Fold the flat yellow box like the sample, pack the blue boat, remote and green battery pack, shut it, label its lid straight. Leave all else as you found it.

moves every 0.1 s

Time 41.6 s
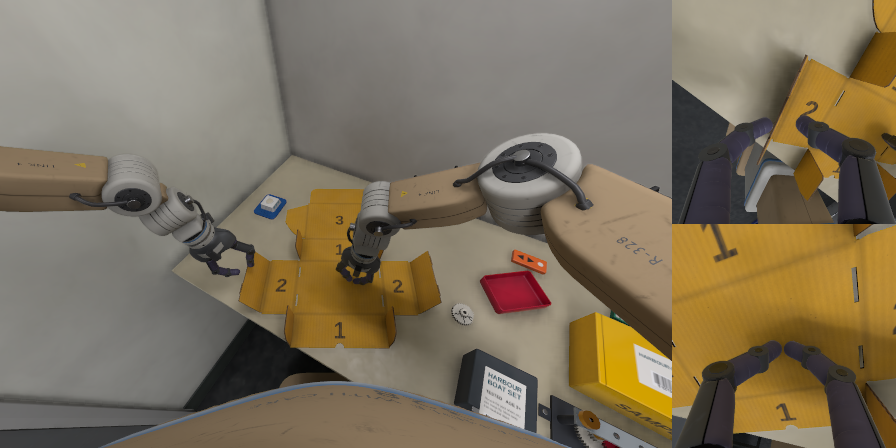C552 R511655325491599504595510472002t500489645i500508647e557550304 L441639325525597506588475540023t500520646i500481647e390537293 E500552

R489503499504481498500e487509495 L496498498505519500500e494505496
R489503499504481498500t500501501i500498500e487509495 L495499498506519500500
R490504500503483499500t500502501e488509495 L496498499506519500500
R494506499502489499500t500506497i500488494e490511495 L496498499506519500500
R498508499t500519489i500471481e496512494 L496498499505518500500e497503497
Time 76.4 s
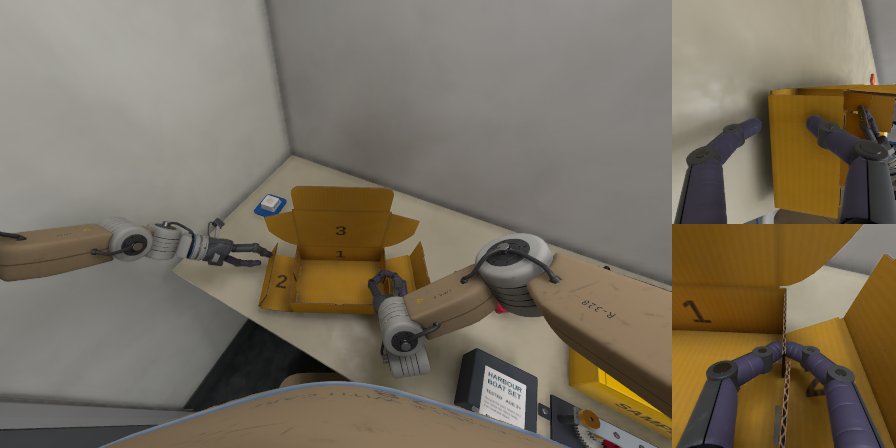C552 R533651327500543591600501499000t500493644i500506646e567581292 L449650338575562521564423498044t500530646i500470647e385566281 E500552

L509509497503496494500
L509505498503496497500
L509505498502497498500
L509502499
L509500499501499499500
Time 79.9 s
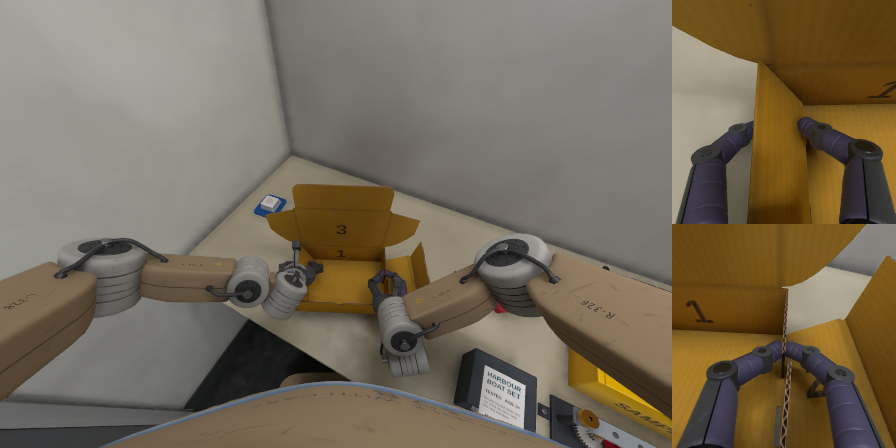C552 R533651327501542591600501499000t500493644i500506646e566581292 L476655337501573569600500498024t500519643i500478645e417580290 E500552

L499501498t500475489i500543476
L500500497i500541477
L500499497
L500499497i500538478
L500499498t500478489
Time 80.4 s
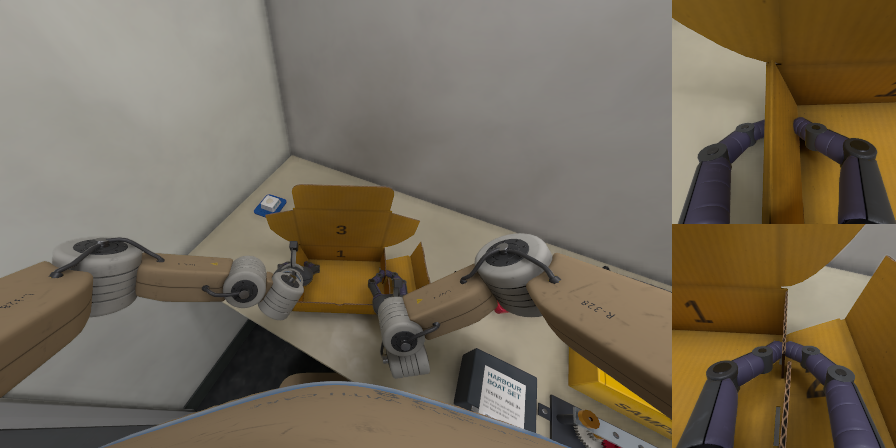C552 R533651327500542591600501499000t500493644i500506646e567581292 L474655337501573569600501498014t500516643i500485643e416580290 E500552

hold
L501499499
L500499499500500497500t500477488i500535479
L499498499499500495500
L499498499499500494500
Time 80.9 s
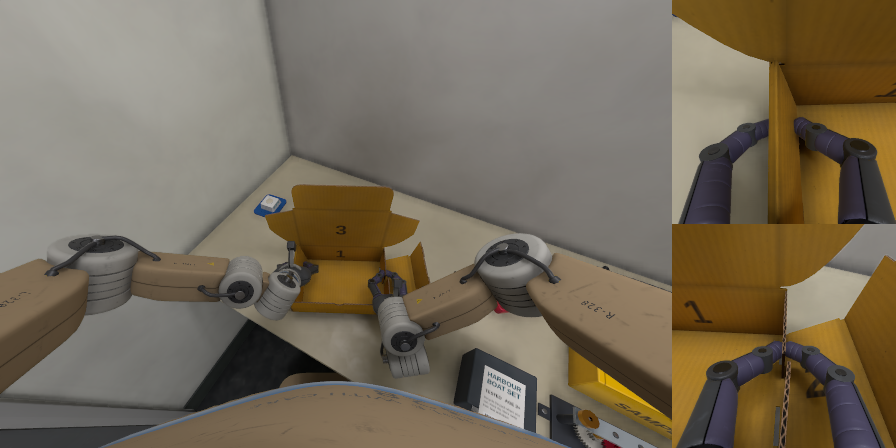C552 R533651327500542591600501499000t500493644i500506646e566581292 L474655336504573568600497498013t500516643i500486643e414579290 E500552

L498497499500500493500
L498497499500500492500
L497498499500500492500
L498498500500499494500i500532481
L498499500
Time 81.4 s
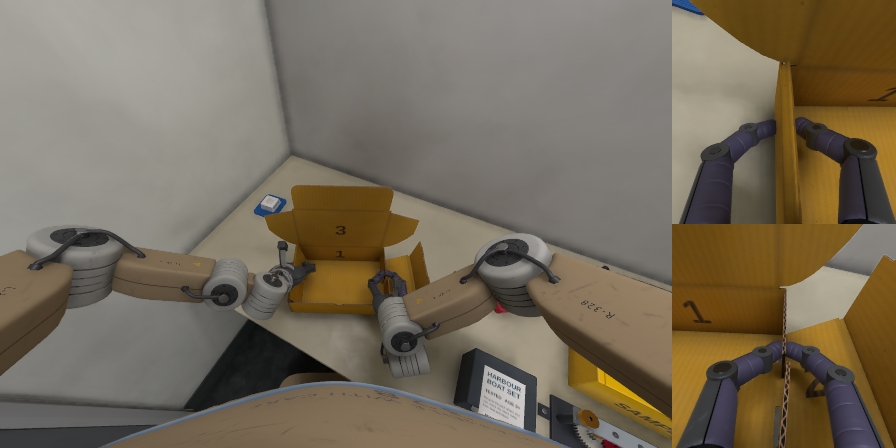C552 R533651327500542591600501499000t500493644i500506646e566581292 L473655336512572568599486498012t500517643i500488642e410575291 E500552

L499499500502499503500
L499500499504499507500
L500500499505499507500
L500500499505500506500t500473486i500533482
L500499499504500506500
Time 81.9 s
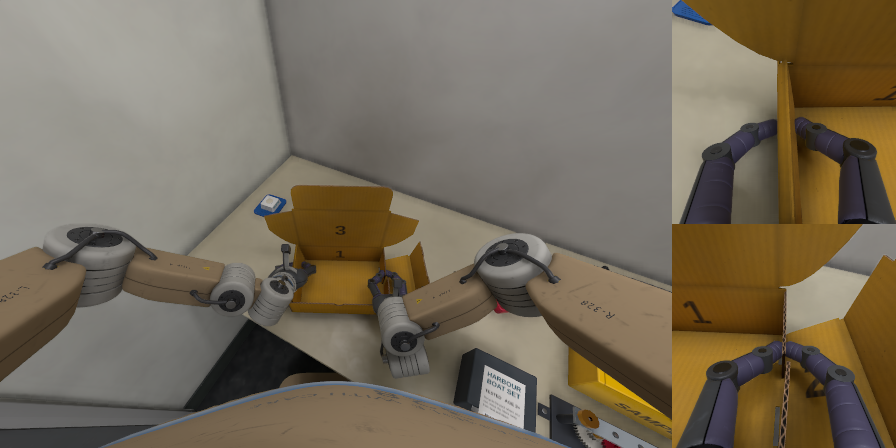C552 R532651327500542591600501499000t500493644i500506646e566581292 L473655336506569572600494498010t500516643i500489642e414576292 E500552

L500500499504500506500
L501500499504499505500
L501500499504500505500t500476488i500529483
Lt500476487i500530482
Lt500475486i500532480
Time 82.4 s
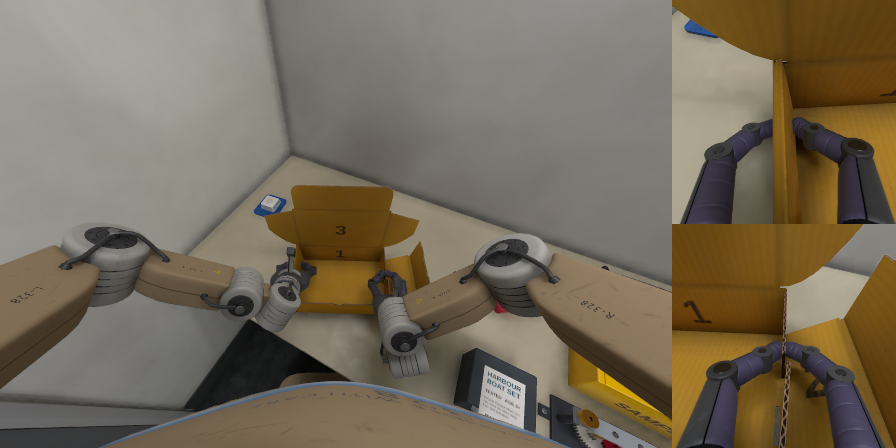C552 R533651327500542591600501499000t500493644i500506646e566581292 L473655337500566575600503497007t500514643i500490643e418577293 E500552

Lt500473485i500533479
hold
hold
hold
L501499499499499496500
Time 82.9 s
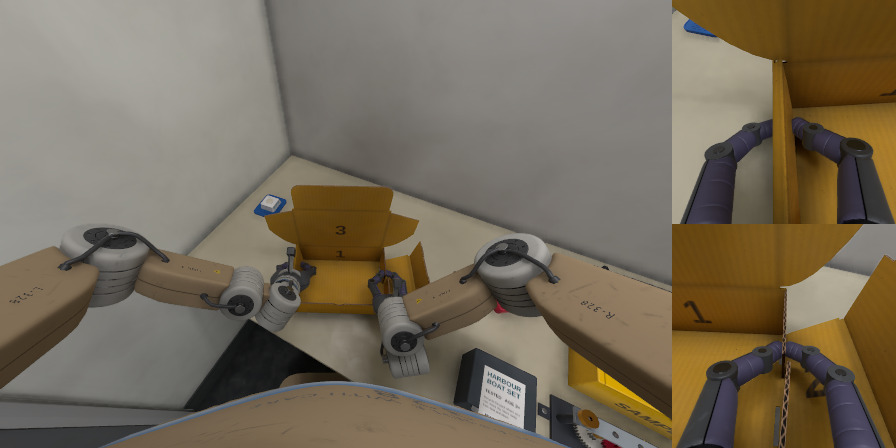C552 R533651327500542591600501499000t500493644i500506646e566581292 L473655336500566575600503497006t500513643i500490643e418577292 E500552

L501498500496500491500
L500497500494500488500t500476487i500531482
L500496500494501488500t500481491i500524488
L500496500496500491500t500478488i500528485
Lt500474486i500531482
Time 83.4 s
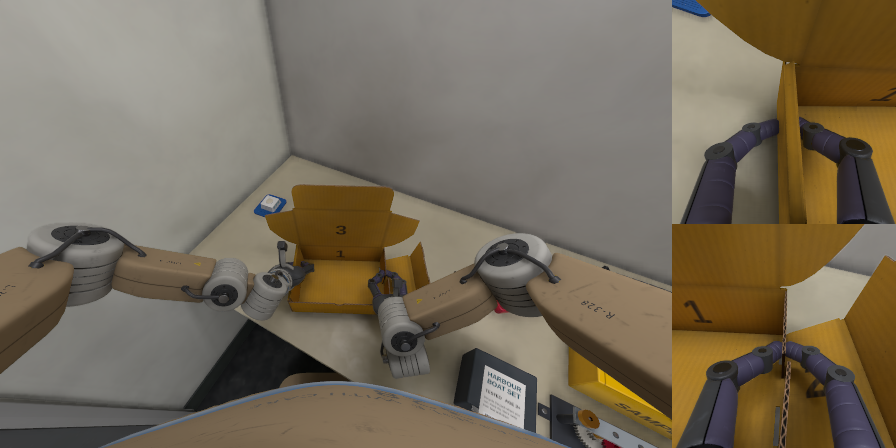C552 R533651327500542591600501499000t500493644i500506646e567581292 L473655337512572568599486497007t500514644i500490643e410575292 E500552

L501498499502500502500t500473484i500533480
L501499498504500506500
L501500498505499507500
L501500499504499506500
L501500499504500506500
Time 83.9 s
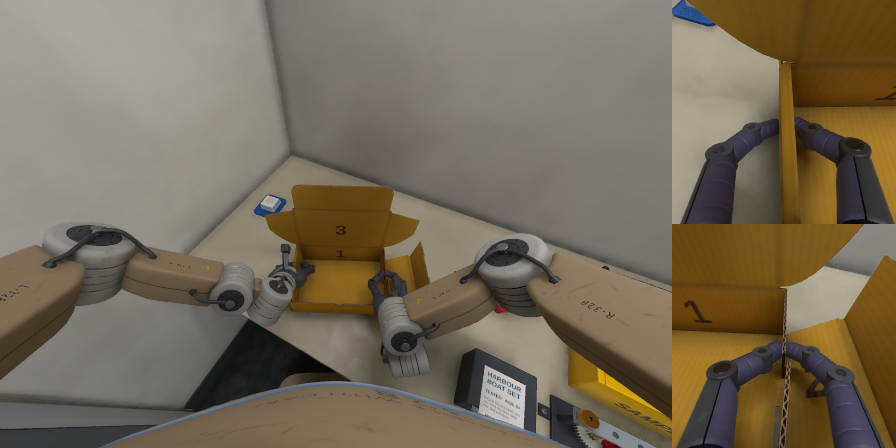C552 R533651327500542591600501499000t500493644i500506646e566581292 L473655337506569572600494497005t500512644i500491643e414576292 E500552

L501500498504500506500
L501500498504500505500t500476486i500530483
L501500498504500505500t500482490i500522489
Lt500484492i500519491
Lt500481490i500523488
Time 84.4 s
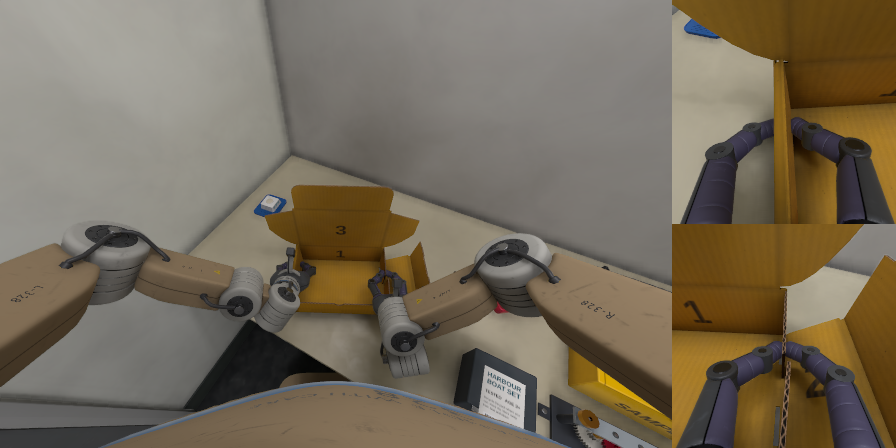C552 R533651327500542591600501499000t500493644i500506646e566581292 L473655337501566575600503496005t500512643i500490643e418576293 E500552

Lt500478488i500527485
L500500499502499501500t500475485i500531481
Lt500474485i500533480
Lt500473484i500534479
hold
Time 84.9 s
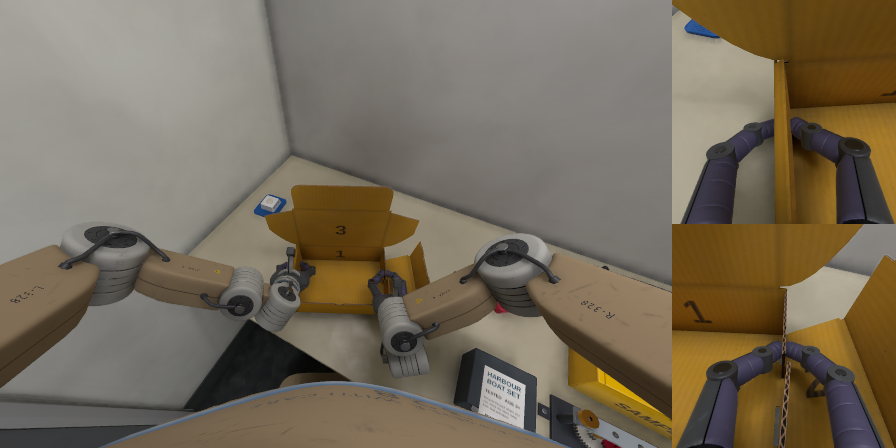C552 R533651327500542591600501499000t500493644i500506646e566581292 L472655337500566575600503497004t500512643i500491643e418576293 E500552

hold
L501500499t500476486i500530482
L501501499504500500500t500481491i500523489
L501502499505500500500t500485493i500517493
L501503499506500500500t500488495i500513495
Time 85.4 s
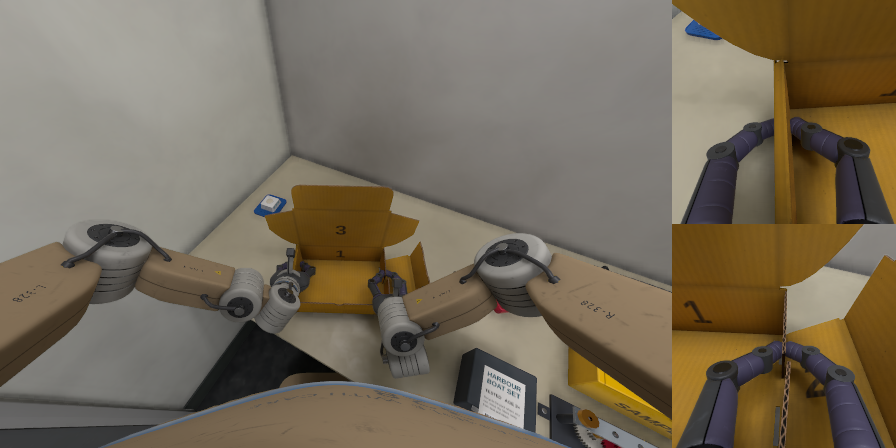C552 R533651327500542591600501499000t500493644i500506646e566581292 L473655337501565576600503496004t500512644i500491644e419576293 E500552

L501505499507499500500t500490495i500511496
L501506499508499500500t500492497i500512495
L501508499509500501500t500493498i500511496
L501509498510500501500t500495498i500510496
L501510498511500501500i500509496
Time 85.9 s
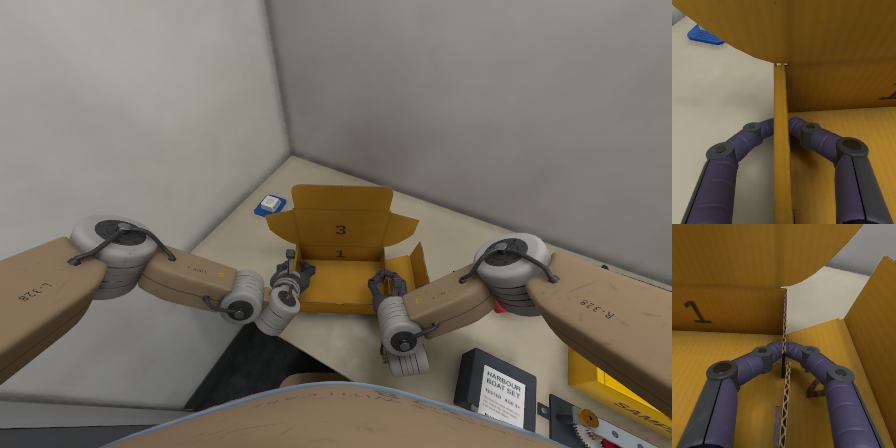C552 R533651327500542591600501499000t500493645i500506646e566581292 L473655337501562579600502496005t500511644i500490645e420575295 E500552

L500511498511500501500t500496498i500509496
hold
L500512497510499501500t500497499i500509496
hold
Lt500496499i500510497
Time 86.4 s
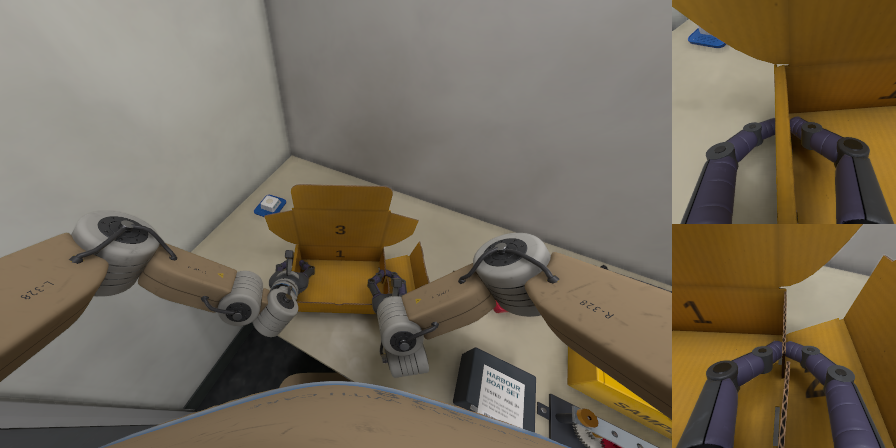C552 R532651328500542591600501499000t500493645i500506646e565581292 L472655338502561579600503495005t500512644i500490644e421574296 E500552

Li500508497
Li500509497
L501513497t500495498
L501513497510498503500
L500513497511498503500
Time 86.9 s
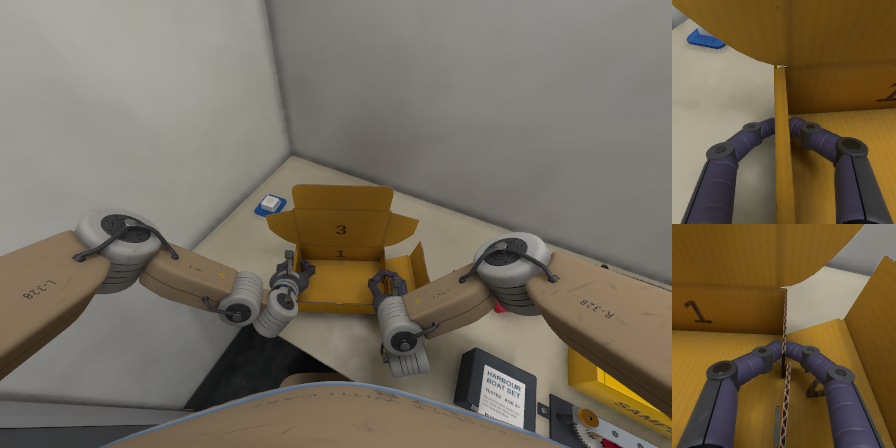C552 R533651328500542591600501499000t500493645i500506646e566581293 L473655338503560580600501495005t500511644i500489645e422573296 E500552

L500514497
L500515497511497502500
L500515497
hold
hold
L500512497506497504500t500488495i500521490
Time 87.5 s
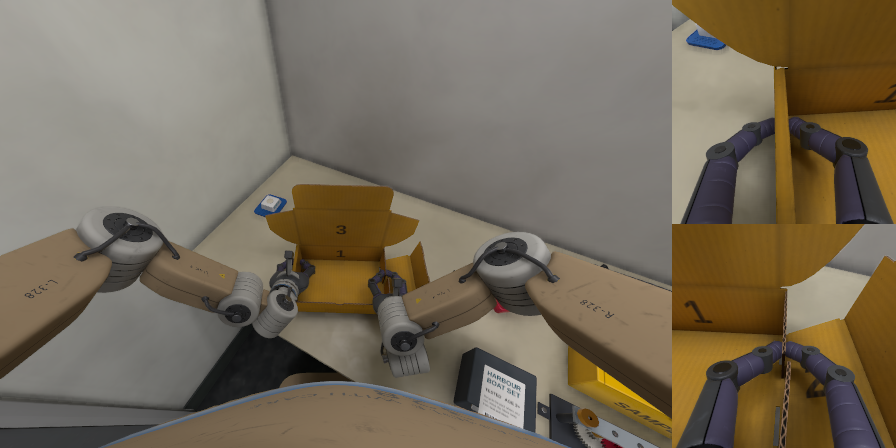C552 R533651328500542591600501499000t500493645i500506646e566581293 L473655338504559581600500495005t500510644i500489645e423573297 E500552

L500509497501497504500t500478488i500534478
L501506498498497503500t500474484i500540472
L501502498496498502500t500473484i500539472e493512491
L501501498495499499500t500474484
L501500499495500495500
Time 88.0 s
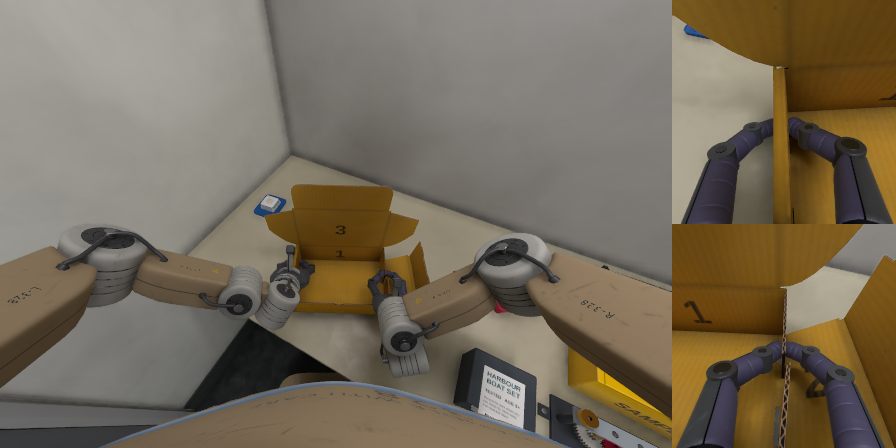C552 R532651327500542591600501499000t500493644i500506646e566581292 L473655337501567574600502497002t500509644i500490645e416577292 E500552

L500500499495500492500
L500500499494500491500
L500499498495500489500
L499498498496501487500
L500499498498501491500
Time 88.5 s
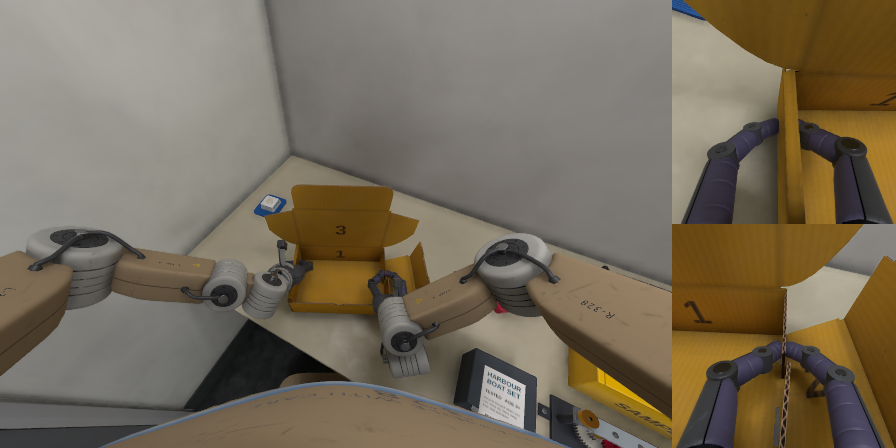C552 R533651327500542591600501499000t500493644i500506646e566581292 L472655337513572569599485497002t500510644i500490645e409575291 E500552

hold
L501501498502500504500
L502501498504499510500
L502502498505499512500
L502502498505500510500
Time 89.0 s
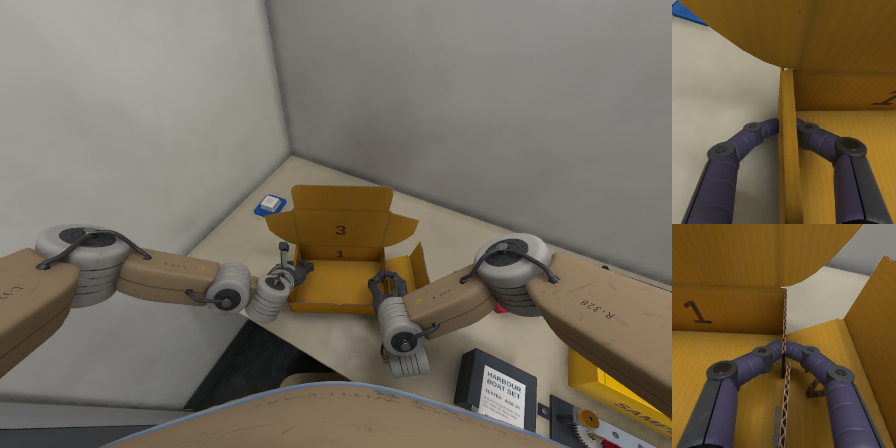C552 R533651327500542591600501499000t500493644i500506646e566581292 L473655337507569572600492497002t500509644i500490644e413576292 E500552

Rt500528481i500460469 L501502498505500509500
L501502498505500508500
L501502498503500505500
hold
hold
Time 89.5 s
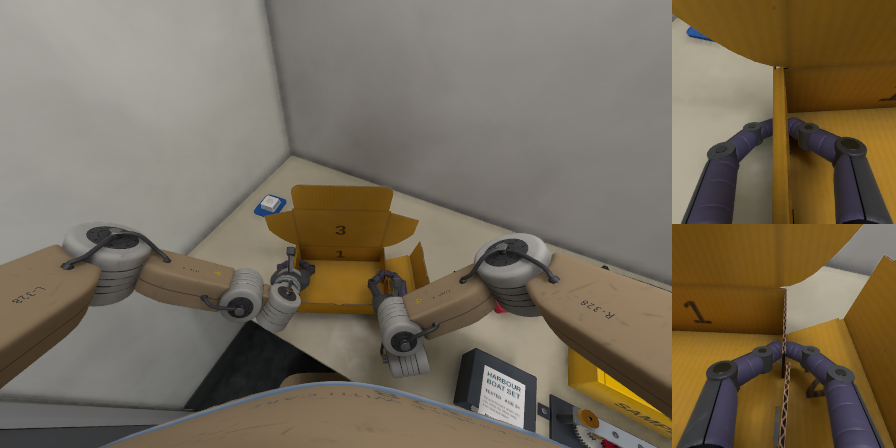C552 R533651327500542591600501499000t500493644i500506646e566581292 L473655337500565576600503497002t500509643i500490645e418577293 E500552

L500502498500500501500t500480489i500534479
L500503498501500501500t500485493i500527486
L500504499503500501500t500488495i500523489
L500505499503501500500t500490496i500520491
L500506499503501500500t500492497i500517492
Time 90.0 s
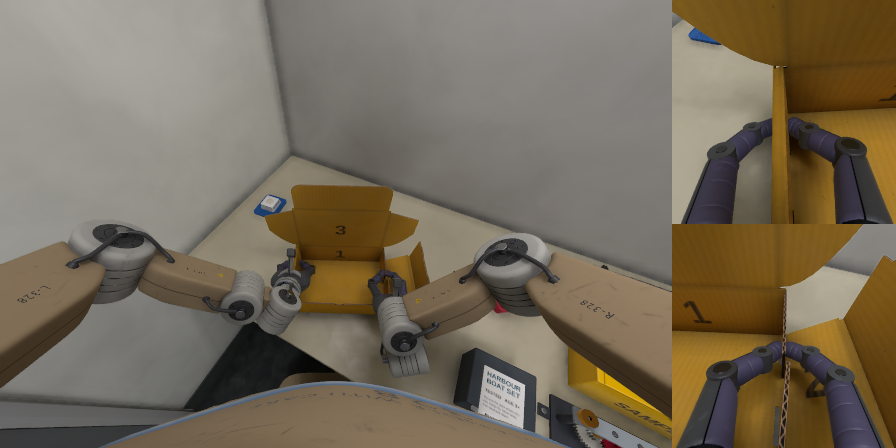C552 R533651327500542591600501499000t500493644i500506646e566581292 L473655338500563578600503497003t500510644i500490645e420576294 E500552

L500506499504500500500i500515493
L500507499505500500500t500493497i500514494
L500508499506501500500t500494498i500513495
L500509499507501501500
L500510499508500501500t500495498i500512495
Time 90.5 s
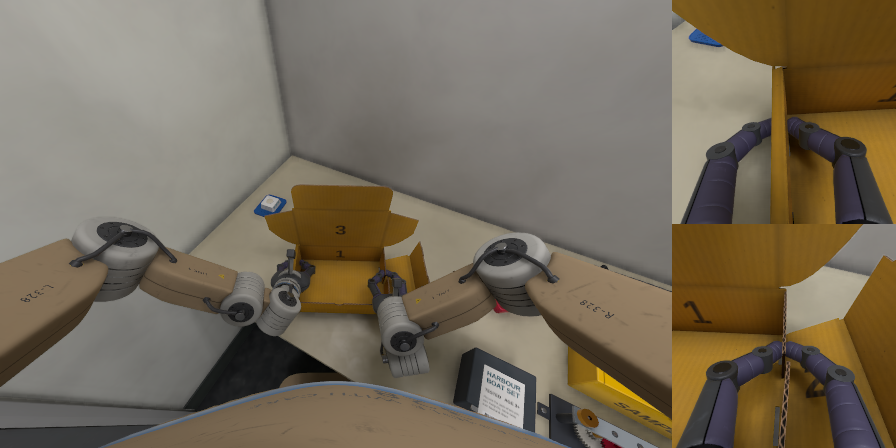C552 R533651328500542591600501499000t500493644i500506646e566581292 L473655338501561579600503497004t500510644i500489645e421575295 E500552

hold
hold
L500511499508500501500i500512496
L500511499509500501500
L500512499510500501500
L499512499510500501500
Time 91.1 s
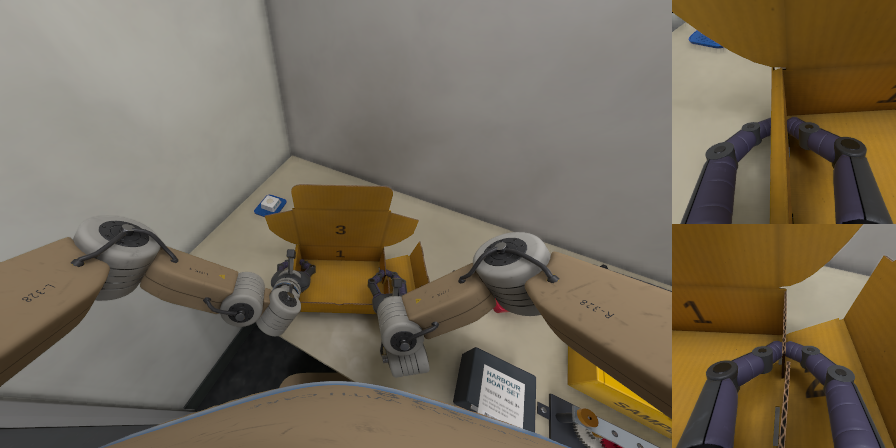C552 R533651328500542591600501499000t500493644i500506646e566581293 L473655338501560580600503496005t500509644i500488646e421575295 E500552

L499513499510500500500
R500499500500500500500 L499499500500500500500
L501498500501500500500i500507497
L500500499504500502500t500492497i500508496
hold
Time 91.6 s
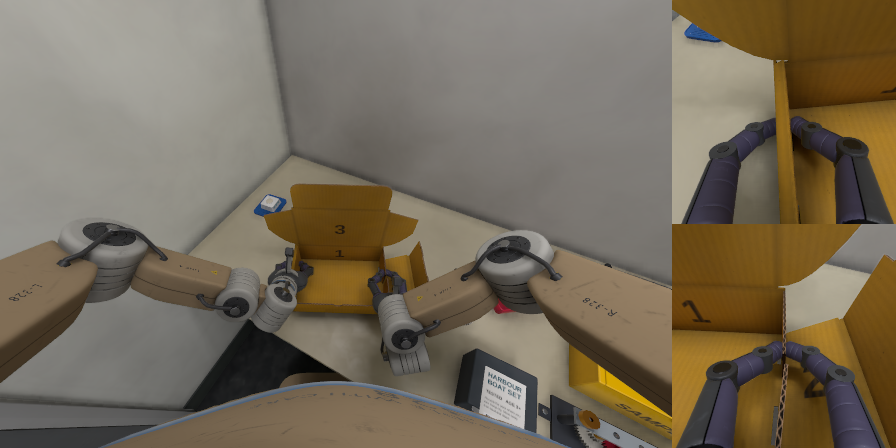C552 R533651327500544590600501499000t500493644i500506646e567580292 L472655337502565576600505494005t500513645i500492645e418575293 E500552

R501499497 Li500509496
hold
Lt500490496i500514493
L501500499501499500500t500480490i500526484
Rt500522487i500468479 L501500499499498499500t500471483i500538472
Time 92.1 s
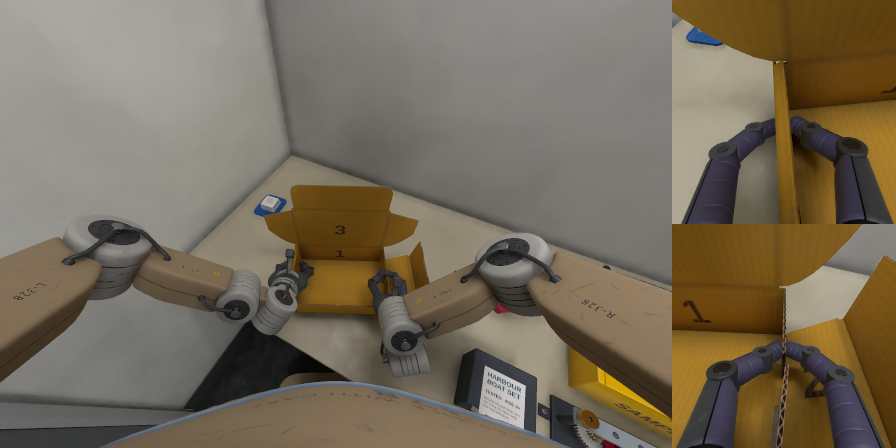C552 R533651327500543590600501499000t500493644i500506646e566581292 L472655337502564577600505493003t500512645i500492645e418575294 E500552

R500500499t500508496i500488494 L502499499498497499500i500538472
R499500499502501500500t500499500i500501500 L502499499498497499500t500471482i500538471
R499500500t500497500i500503500 L502500499501498499500t500472483i500539471
R499501500502502499500t500496500i500504500 L501502499505499500500e514495505
R498501500t500497500
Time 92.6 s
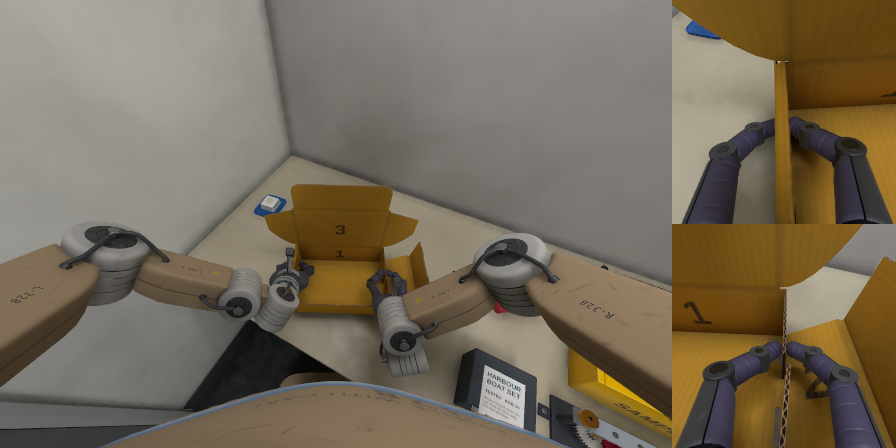C552 R532651327501542591600501499003t500490645i500509646e566581292 L472656337500565576600503497002t500511645i500492644e418576293 E500552

R498501500502502499500 L501502499503500500500
R499501502t500498500i500503500
R500501504503502500500
R500501506
R501501506t500499501
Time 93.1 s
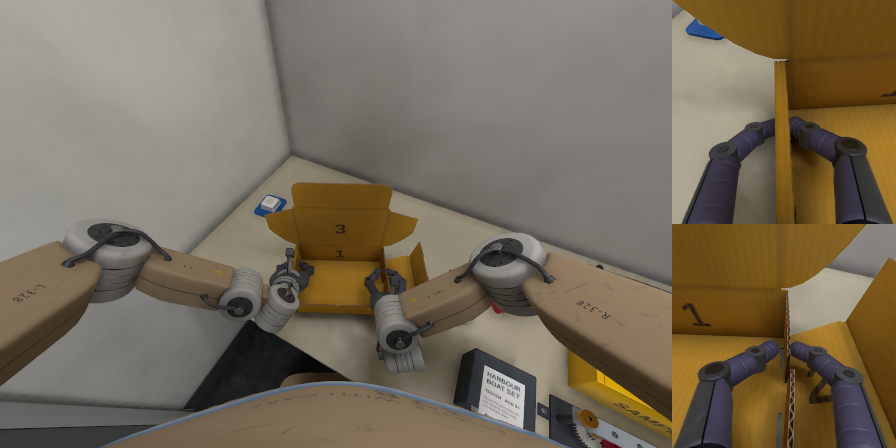C552 R532651329502542591600500498009t500487645i500513646e564580292 L472656337501565576600503496002t500511645i500492644e419576294 E500552

Rt500499501i500501500
Rt500499501
hold
Rt500499500
R502500500 Lt500475486i500536475
R503496495 Lt500480489i500530481
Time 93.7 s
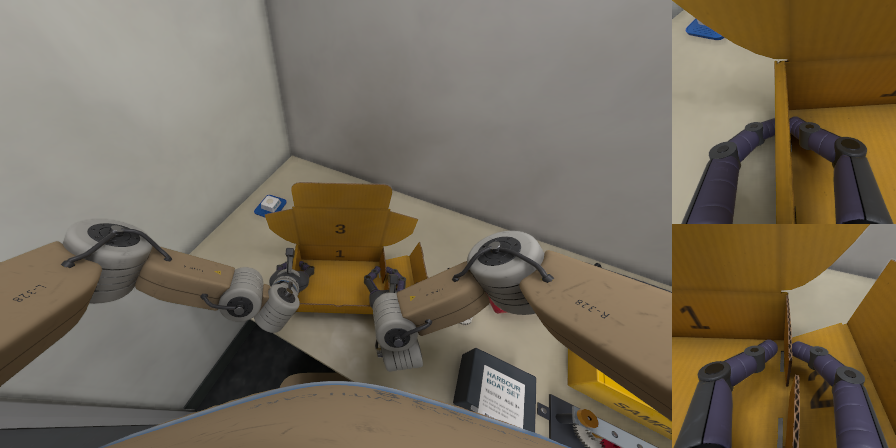C552 R532651330502542591600500497012t500485646i500514646e564580292 L472656337501565576600503496002t500511645i500492644e419576294 E500552

R503492490 Lt500483492i500526485
R503493486503500500500 Lt500485493i500523487
R503497485504500499500 L502502499505500500500t500487494i500521489
R502501490505500499500 Lt500488495i500519491
R500502496506500500500 Lt500489495i500518491
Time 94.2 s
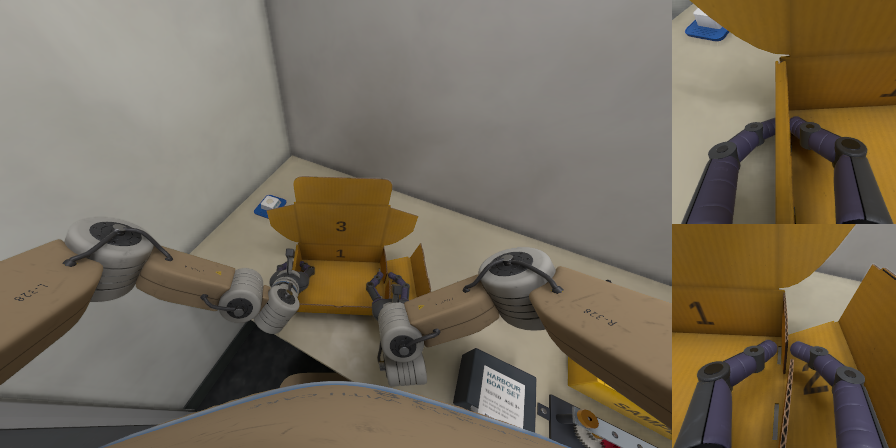C552 R533650324503538593600500497012t500485646i500514646e568585288 L472656337502564577600502496003t500511645i500492645e419575294 E500552

R499501500 L500503500504499501500i500517492
R500501503 Lt500490496i500516492
R500501505
R500501506 Li500516493
R500501506
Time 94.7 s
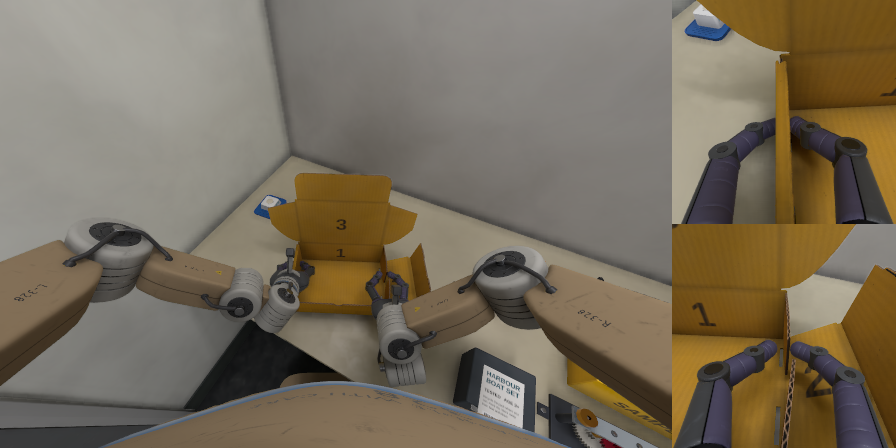C552 R532650326502536593600501498012t500485646i500514646e566584289 L472656337501564576600503496004t500512645i500491645e419576294 E500552

R500501506 Lt500490496i500515493
hold
hold
hold
Rt500504500i500496500
hold
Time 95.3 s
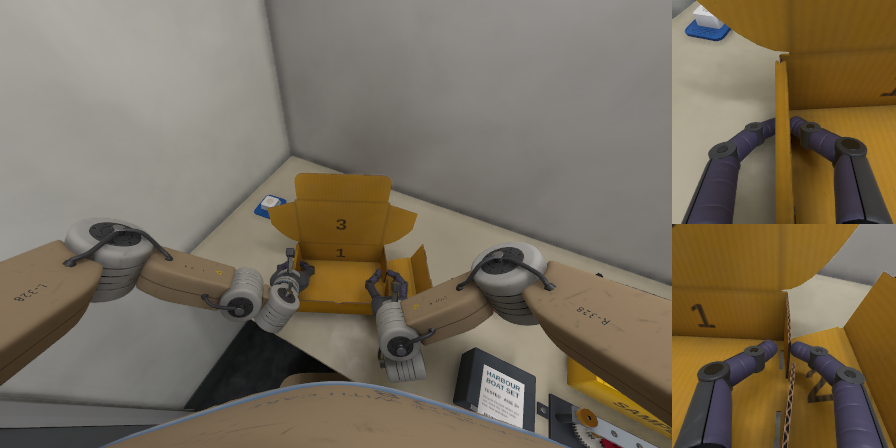C552 R532650327501536593600501498011t500486646i500514646e565583290 L472656338501564576600503496004t500512645i500491645e419576294 E500552

R500501501503502499500t500504500
Rt500504500i500496500
Rt500504500i500496500
R500502501502503500500t500504500i500496500
Rt500501500i500499500
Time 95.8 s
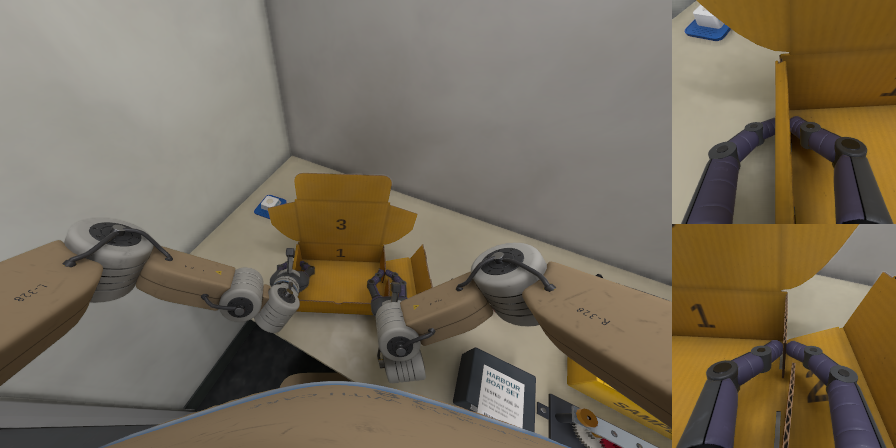C552 R532650327502536593600501498001t500492646i500509647e565584290 L472656337501564576600503496004t500512645i500491645e419575294 E500552

Rt500511494i500483491
R500502501501502499500t500522487i500467479
R499504499500502499500t500529480i500459468
R499505498499502499500t500528481i500460469
R499505498499501499500i500460469
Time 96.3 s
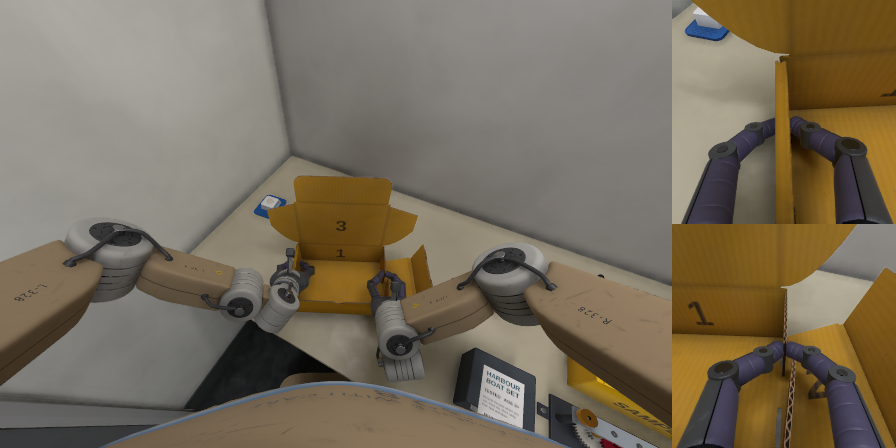C552 R532651326503540592600501497000t500494645i500507645e566583290 L472656337501564576600503496004t500512645i500491645e419576294 E500552

R500504498
hold
hold
L501503500504500501500t500491496i500514493
L502503500t500492497i500513494
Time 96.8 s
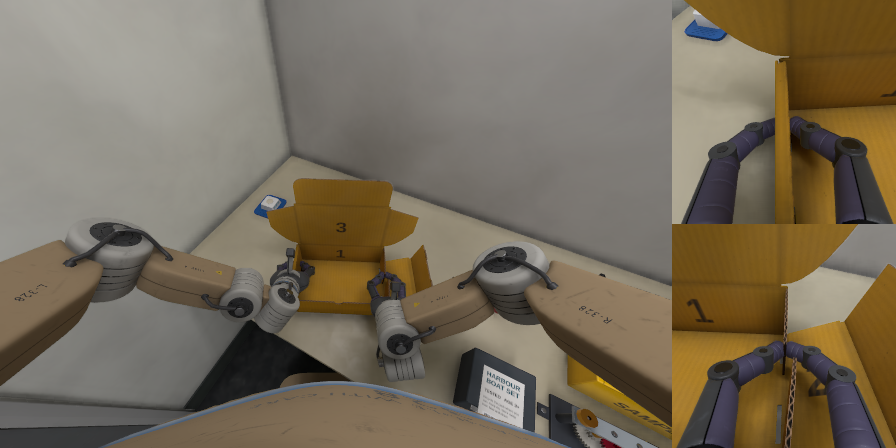C552 R532651326502541591600501497000t500494644i500507645e566583290 L472656337501564576600503496004t500512645i500491645e419576294 E500552

L502504500506501500500t500493497
L501505500508500500500i500512495
L501506500508500500500t500492497i500511496
L501507500509500501500
L501507500509500501500t500493497i500511496
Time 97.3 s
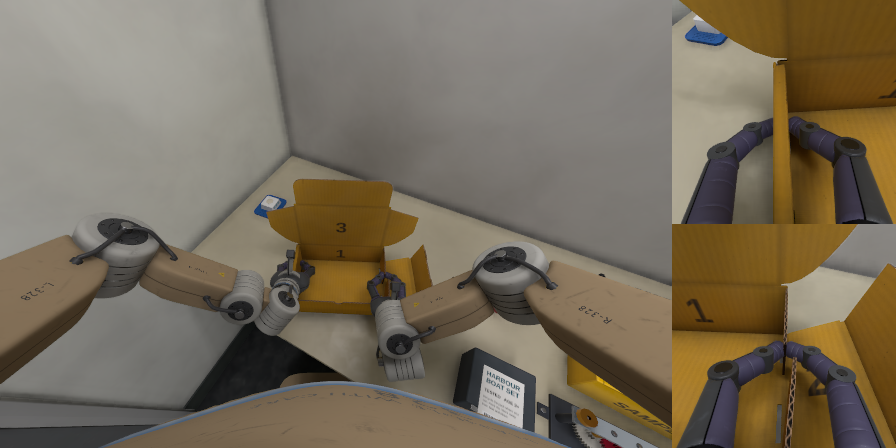C552 R532651326503541591600501497000t500494644i500507645e566583291 L473656338502562579600503495004t500511645i500490645e421574295 E500552

L500508499
L500509499509499500500
hold
L500510499509500501500
hold
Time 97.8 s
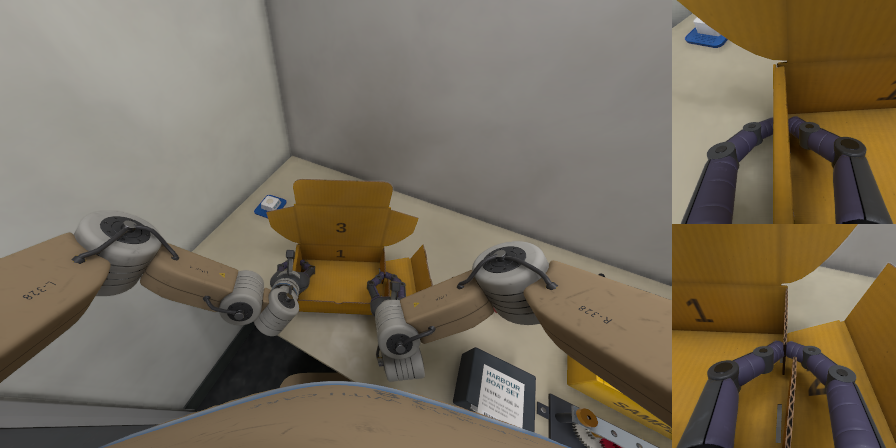C552 R532651326503541591600501497000t500494644i500507645e566583291 L473656338503561579600502495005t500510645i500489646e422574296 E500552

hold
R500501502496501500500t500521487i500468478 L500509498507499501500t500491496i500516493
R501499505490501500500t500508496i500488494 L500509498506499501500t500482490i500529483
R502497512486501500500t500499500i500501500e510478516 L500508498505499501500t500473483i500541471
R502495517483500500500t500497500i500503500e507465524 L500506498504499501500t500473483i500541471
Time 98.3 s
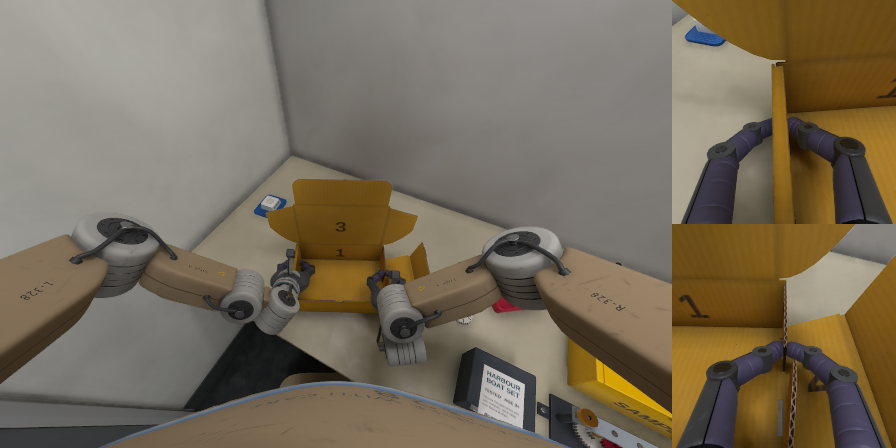C552 R532651329503554584600500496000t500493645i500509646e568579294 L473655338502562579600502496003t500509644i500490645e421574295 E500552

R501494520482496500500t500495500i500504500e499444531 L500506498504500501500
R502492517483491500500t500487500i500512500e498433529 Li500541471
R503488510484488499500t500488501i500512501e510438522
R504483503483488499500i500508501e527452512
R502478500482489499500e535463505
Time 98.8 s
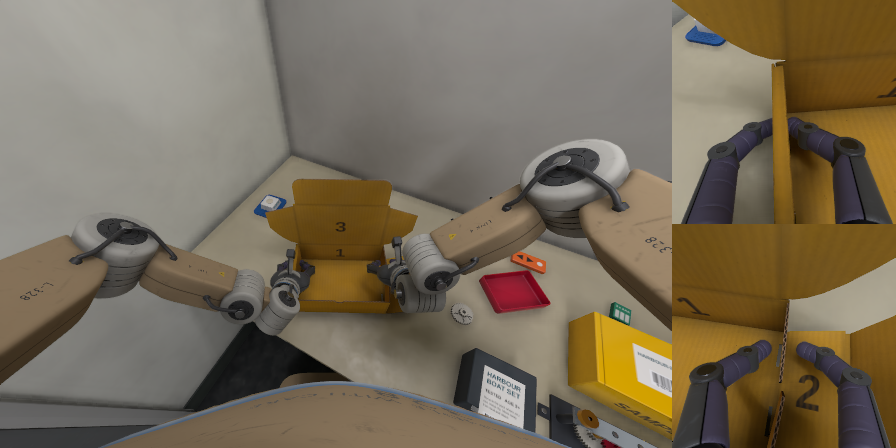C552 R533646334493576564599499512025t500479646i500520646e573552305 L473655338502562579600503496002t500509644i500490645e421574295 E500552

R502475499482491499500t500493500i500507500e536471501
R505471496482495501500t500491500i500510500e533472498
R510467494482499504500i500508500
R516466493482503507500
R522469493483505509500
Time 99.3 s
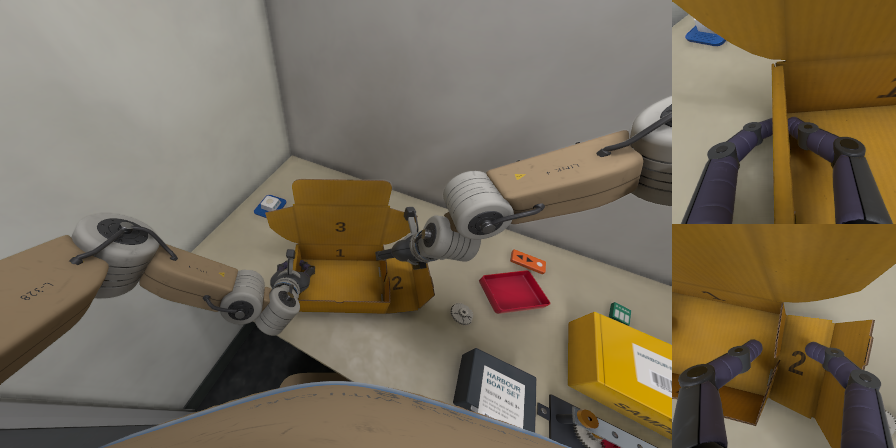C552 R538632331485591538598510515042t500470646i500529647e590536304 L473656338502562579600503496002t500509644i500490645e421574295 E500552

R532477494486505512500i500501500
R542488496489505515500
R549497499490506517500
R551505501491506518500
R550516505494506518500
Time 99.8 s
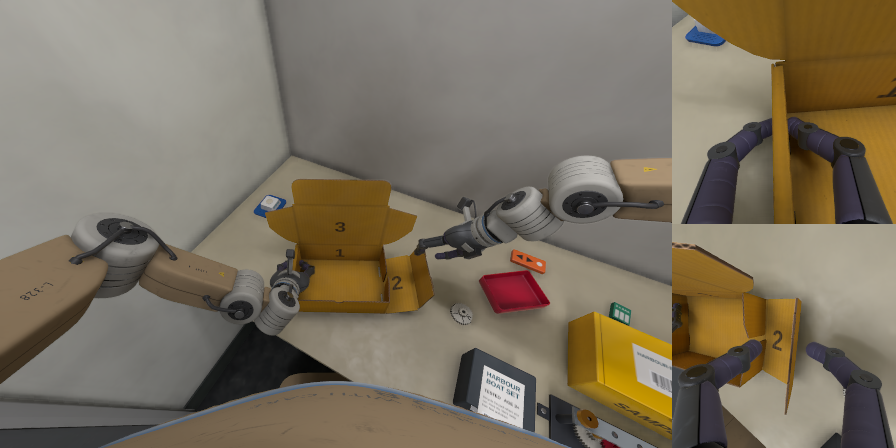C552 R559629330462590523592538501043t500470646i500530647e620535287 L472656338502562579600503495002t500509644i500490645e420574295 E500552

R546523508496506517500
R530518506498504511500
R512507502
hold
hold
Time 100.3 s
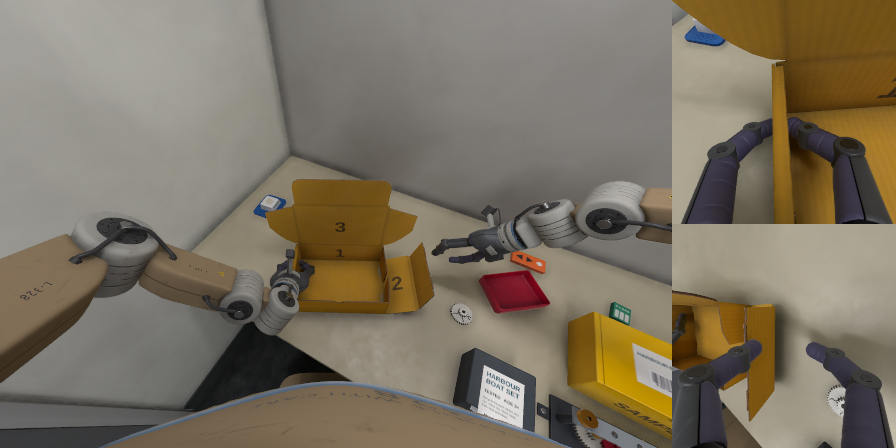C552 R569635332452585523586550496043t500470646i500530647e627542279 L472656338502562579600503495002t500509644i500490645e420574295 E500552

hold
hold
R498498498
hold
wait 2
R495517505500499508500
